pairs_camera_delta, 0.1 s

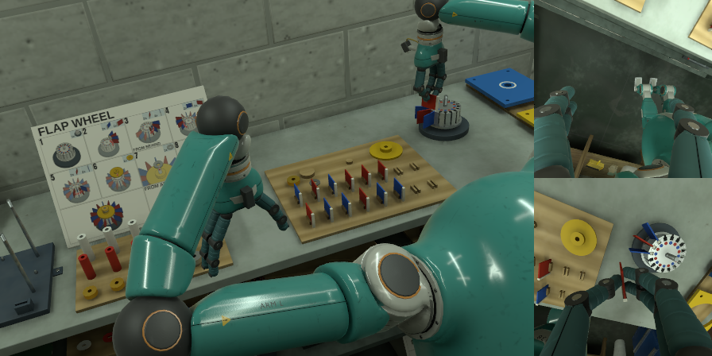R 417 -215 1308, 17 79 59, 75 -49 44, 0, tips 0 -8 145, 12 6 146, -12 7 146. L -34 110 851, 13 81 57, 81 -42 41, 126, tips 0 75 145, 12 -74 147, -12 -74 147. Base. Camera 777, -13 -81 -57

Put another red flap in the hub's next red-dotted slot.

R: position x=+11 y=-34 z=+54 rotation rx=-0.2 ry=-6.3 rz=-4.6 thumb thumb_x=+0 thumb_y=+9 thumb_z=-4 index index_x=+0 index_y=-8 index_z=-4 middle middle_x=+0 middle_y=-8 middle_z=-3 | L: position x=+0 y=+0 z=+0 | base forward=+0 left=+0 turn_left=+0.0
